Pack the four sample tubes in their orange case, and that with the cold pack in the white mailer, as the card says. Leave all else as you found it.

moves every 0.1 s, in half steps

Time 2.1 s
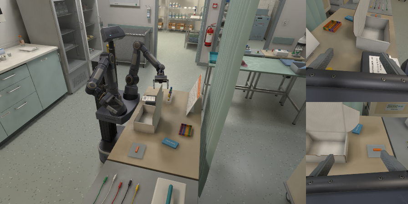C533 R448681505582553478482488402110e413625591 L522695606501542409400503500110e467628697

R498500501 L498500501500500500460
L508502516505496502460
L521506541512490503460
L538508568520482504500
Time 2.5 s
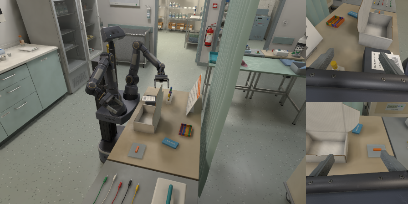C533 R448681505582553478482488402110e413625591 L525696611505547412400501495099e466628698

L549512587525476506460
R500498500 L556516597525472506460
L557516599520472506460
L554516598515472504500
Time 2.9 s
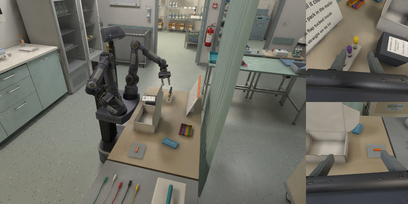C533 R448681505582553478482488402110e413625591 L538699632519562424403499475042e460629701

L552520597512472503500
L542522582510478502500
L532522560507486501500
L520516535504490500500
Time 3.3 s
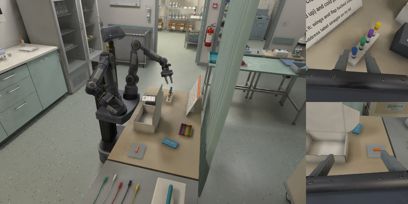C533 R448681505582553478482488402110e413625591 L546704649529566431408500461038e461629701

hold
hold
hold
hold
L500500500
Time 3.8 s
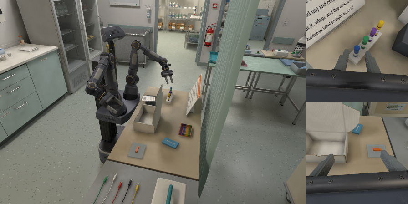C533 R448681505582553478481488403110e413625591 L547704649530567432408500460038e461629701

L501504497
L505518487
L509532476
L510536473
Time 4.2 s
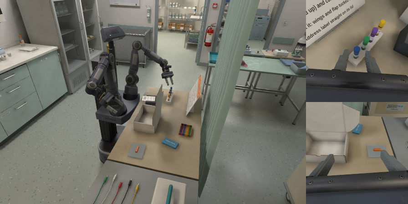C533 R448681505582553478481488403110e413625591 L548708646530567432408500460038e465629699

L510530478500500500462
L506522484
L502512490
hold
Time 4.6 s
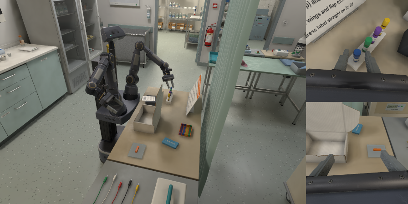C533 R448681505582553478481488403110e413625591 L550713643530567432408500460038e470629697

L500500500
hold
hold
hold
hold
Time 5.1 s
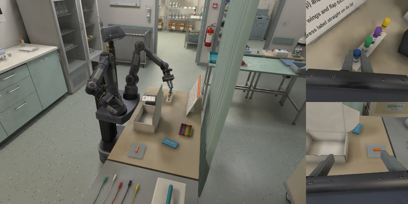C533 R448681505582553478481488403110e413625591 L550713643530567432408500460016e470629697

L498480501
L498460501
L497450499
L499456498
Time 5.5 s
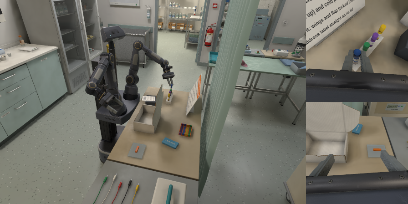C533 R448681505582553478481488403110e413625591 L550705642530567432408500460016e466629699

L500474500
hold
L498498501
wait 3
R498496501 L500496500
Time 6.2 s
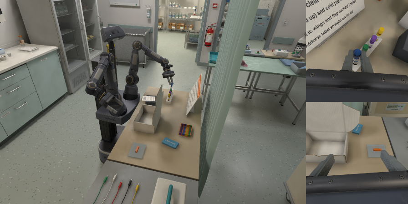C533 R448681505582553478481488403110e413625591 L550704642530567432408500460016e464629699

R498488501e500490500 L500488500e502488499
R498476501e500476500 L498476501e502476499
R498466501e499464498 L498466501e502464499
R498458501e500460500 L497456499e500460500
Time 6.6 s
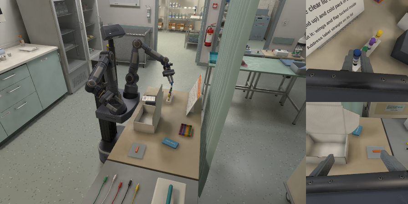C533 R448676505582553478481488403110e413620591 L550699643530567432408500460016e464624699

R500448500e501458502 L499446498e496458502
R500448500e501458502 L498448501e496458502
R498456501e500458500 L498456501e500458500
R498460501e500458500 L500460500e502458499
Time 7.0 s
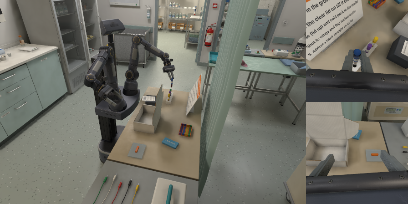C533 R448665505582553478481488403110e413611592 L550688643530567432408500460016e464615699

R498458501e500458500 L500458500e502458499
R500458500e500458500 L498458501e500458500
R500458500e500458500 L498458501e500458500
R498458501e500458500 L498456501e500458500
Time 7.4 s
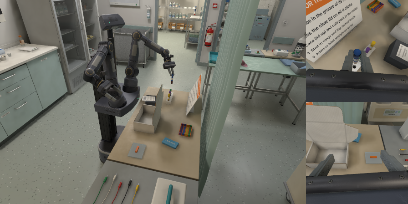C533 R448656505582553478481488403110e413602592 L550679643530567432408500460016e464605699

R498458501e500460500 L500458500e500460500
R498460501e500460500 L500460500e502462499
R500458500e500460500 L498458501e500460500
R497458499e499458498 L497456499e500458500
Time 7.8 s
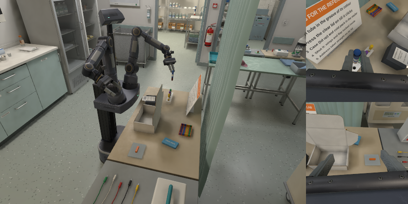C533 R448647505582553478482488402110e413593592 L550669643530567432408500460016e464596699

R497460499e499458498 L498460501e502460499
R498462501e499458498 L498462501e502460499
R500464500e499460498 L498464501e504460498
R500470500e500458496 L500470500e507460497
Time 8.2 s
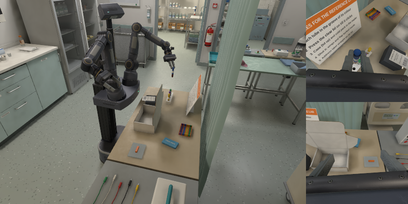C533 R448639505582553478481488403110e413584591 L550661643530567432408500460016e464587699

R498482501e501472497 L500482500e505474497
hold
hold
hold
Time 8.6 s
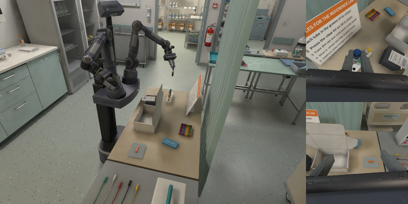C533 R448637505582553478482488402110e413581591 L550659643530567432408500460016e465584699

hold
hold
B501498498
B503491491
B506483485
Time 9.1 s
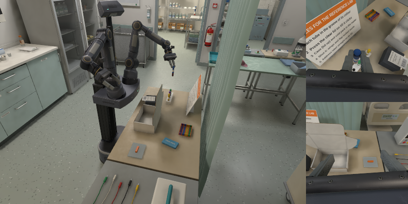C533 R447636504582553477480487403110e413581589 L550659640529567431408500461016e465584697

B506483486
hold
B501499498
B500500499
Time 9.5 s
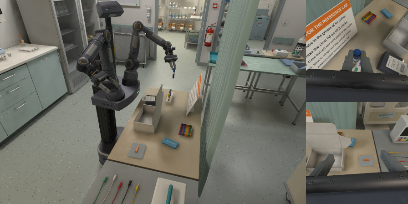C533 R444637497581553475478488403110e412581585 L550659631527567431407500464016e467584691

B501498498
B501497497
B502495496
B502494495
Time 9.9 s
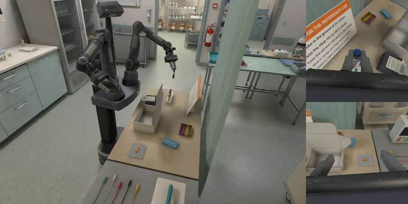C533 R443637496581553474477488403110e412581584 L551659629526567431407500464016e468584689

B502494494
B502493493
B503493493
L497498499 B503492493
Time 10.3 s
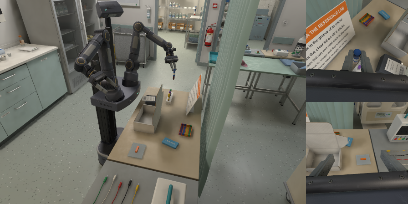C533 R440637493580553472475488404110e411581581 L551659623525567430406500466016e469584685

B503491492
B504491492
B504491491
B504490491
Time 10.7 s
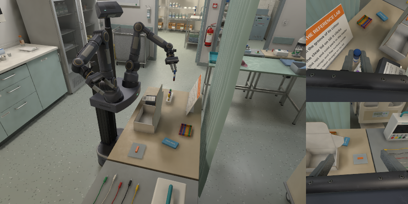C533 R437637488579553470473488405110e410581577 L551659616523567429405500468016e471584680

B503490491
B503490491
B504490491
B504490491
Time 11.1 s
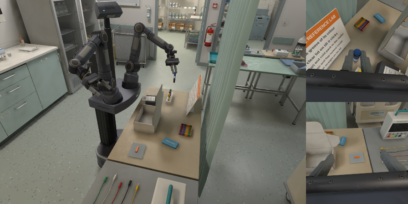C533 R433637483579553468470488405110e409581572 L550659607521567429404500471016e473584674

B504491491
B503491491
B503491492
B503491492
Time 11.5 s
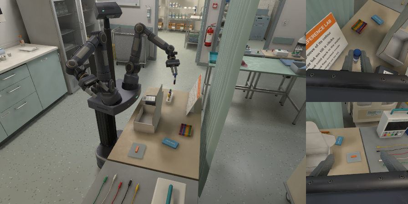C533 R429637479578553466468488406110e408581568 L550659600519567428403500474016e474584668

B503492493
B503493494
B503494494
B502494495
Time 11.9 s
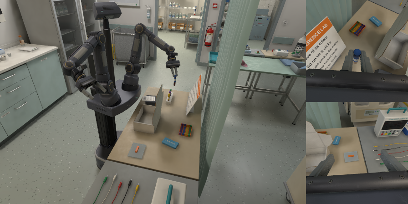C533 R427637475577553465466488407110e407581565 L550659594518567428403500476016e475584664

B501495495
B501496496
B501497497
B501498498
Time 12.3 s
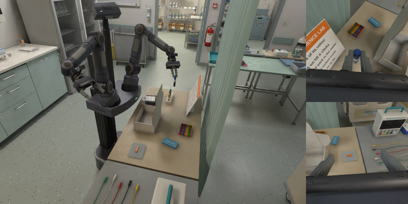C533 R425637473577553464465488407110e406581564 L549659590517567428403500477016e475584661

hold
B501499500
hold
B500499499
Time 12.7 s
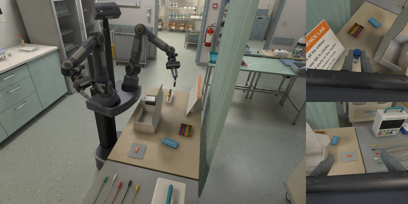C533 R425637473577553464464488407110e406581563 L549659590517567428403500477016e476584660

hold
B500499499
B501498499
B501498498
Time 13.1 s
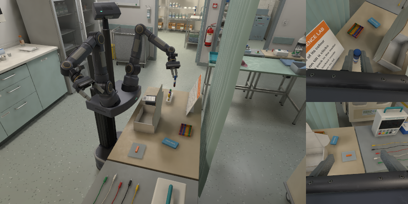C533 R424637472576553463464488408110e406581563 L549659589517567428403500477016e476584660

B501498498
B501498497
B501497497
B501497497
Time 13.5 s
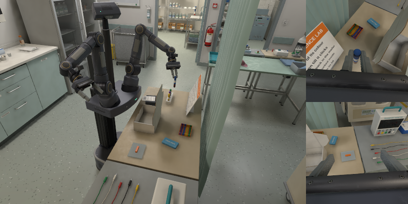C533 R423637471576553463463488408110e405581562 L549659586516567427402500478016e476584658

B501496497
B502496497
B502496497
B501496496
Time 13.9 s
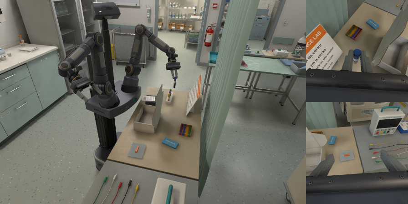C533 R422637469576553462462488408110e405581560 L549659583516567427402500479016e476584656

B501496496
B502496496
B502495496
B502495495
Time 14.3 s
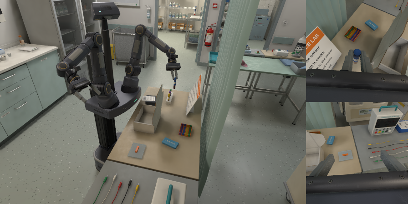C533 R420637467575553461461488409110e404581558 L548659580515567427402500480016e477584653

B502495495
B502495496
B502495496
B502495495
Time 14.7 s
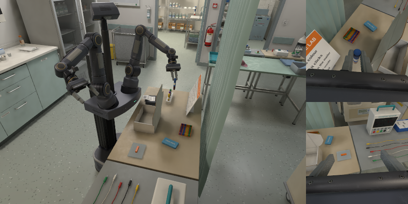C533 R418637465575553460460488409110e403581556 L547659576514567427402500482016e477584650

B502495495
B502495495
B501495496
B501495496
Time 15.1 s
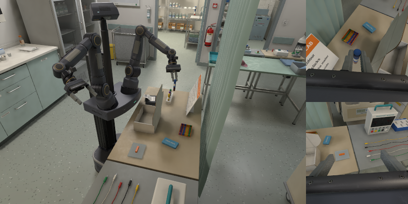C533 R415637462574553459459488410110e402581554 L547659571512567427401500483016e478584647

B502495495
B502495495
B502495496
B502496496
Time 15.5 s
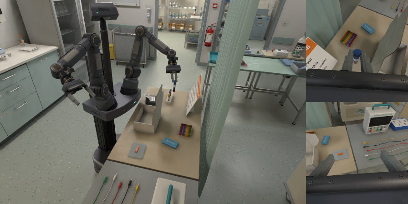C533 R413637460574553458457488410110e401581552 L546659568511567427401500484016e478584644

B500501501
hold
hold
hold
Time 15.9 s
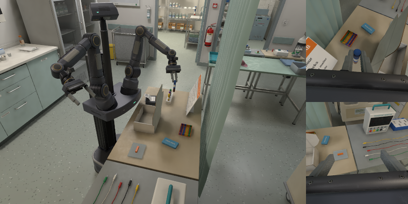C533 R414636461574553458458488410110e401581552 L546659568512567426401500484016e478584644

hold
hold
hold
hold
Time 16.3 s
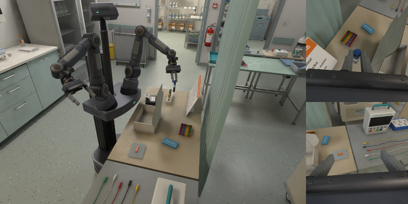C533 R413637461574553458458488410110e401581552 L546659568512567427401500484016e478584644

hold
hold
hold
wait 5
B499502502
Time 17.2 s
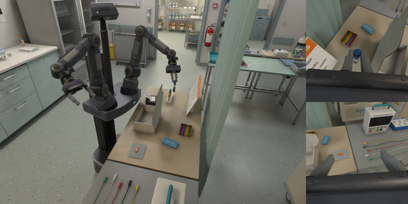C533 R414637461574553458458488410110e401581552 L546659568512567427401500484016e478584644

B499504504
B498505504
B498504503
B501499499
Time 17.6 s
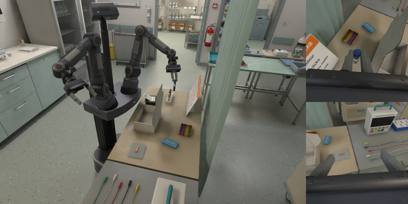C533 R415636463574553459459488410110e402581554 L547659572512567427401500483016e478584647

hold
hold
hold
hold
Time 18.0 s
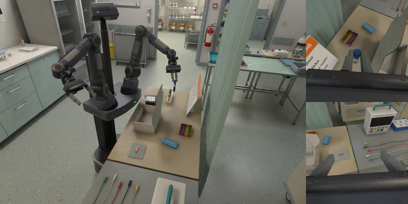C533 R415637462574553459458488410110e402581553 L547659570512567427401500484016e478584645

B496499500
B486496500
B475492500
B472491500
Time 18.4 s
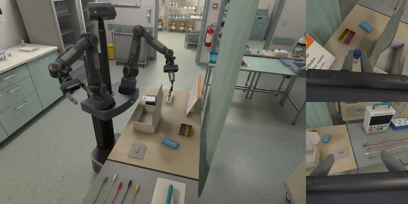C533 R408637464574553458458488410110e396581555 L539659572512567427401500484016e472584647

B479493500
hold
hold
hold
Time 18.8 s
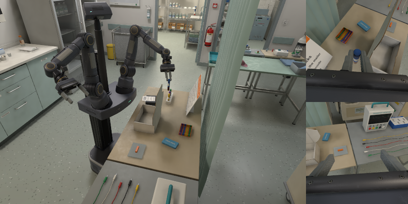C533 R404637464574553459458488410110e391581556 L536659572512567427401500484016e467584648

hold
hold
hold
hold
hold
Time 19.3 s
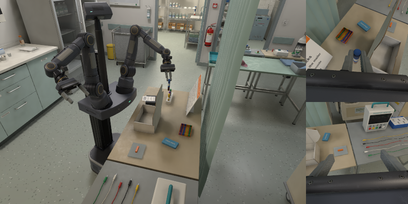C533 R404637464574553458458488410110e391581556 L536659573512567427401500484016e467584648

L503498501502500499500
L508498503504500498500
hold
hold
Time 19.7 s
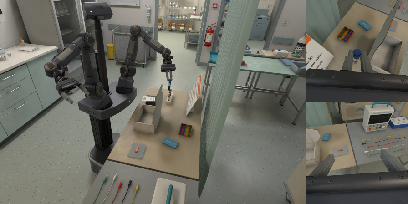C533 R404637464574553458458488410110e391581556 L537659573513568428401501484016e467584648

hold
hold
hold
L498498501
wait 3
B503494498
B507484494
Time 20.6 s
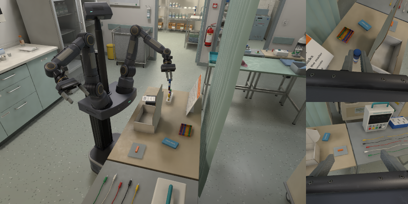C533 R403636464574553458458487410110e391581555 L537659572512568428401501484016e467584647

B512473490
B516464486
B520455483
B522449481
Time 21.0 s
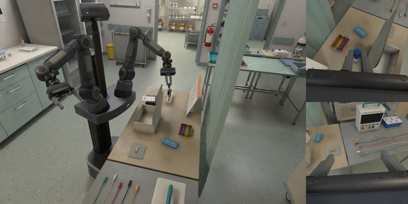C533 R396636447572553455454488412110e387581539 L534659550510568427401501488016e467584628

B524444479
B525442478
B525442478
B524444478
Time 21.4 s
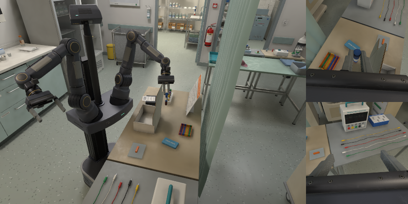C533 R382637421569553451449488415110e380581513 L526659514505568427400501494016e465584597

B522448480
B520454482
B517460485
B513469488
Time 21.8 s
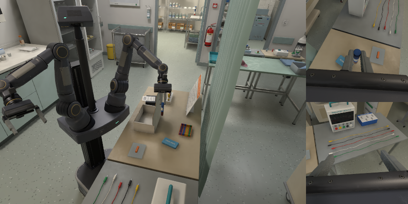C533 R369637400566553447444488418110e372581493 L519659485501568427400501500016e462584571

B508481493
B504493497
hold
hold
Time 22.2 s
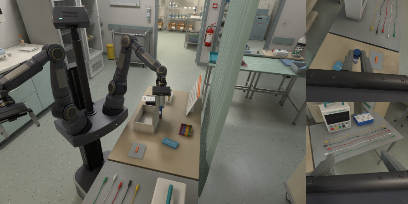C533 R366636396565553446443488419110e370581488 L517659479500568427400501501016e461584565

hold
hold
hold
hold
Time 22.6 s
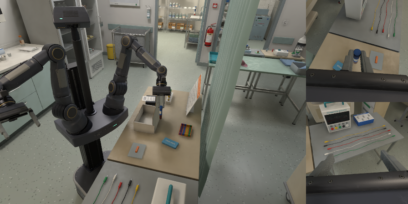C533 R366637396565553446443488419110e370581488 L517659479500568427400501501016e462584565

hold
L532508507513502494500
L566520514528504485500
L586544524542506481500
